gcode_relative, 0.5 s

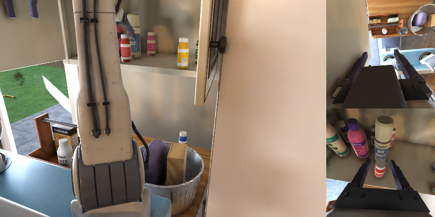R 803 80 1501, 81 7 -58, 8 -100 0, 58. L 533 255 1575, 0 0 -100, 0 -100 0, 80. Camera 14 -384 1574, 86 34 -37, 37 -93 1

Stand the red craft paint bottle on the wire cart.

T1 G91 G1 X0.9 Y0.3 Z5.8 A0.1 B-0.1 C0.0 S19.0
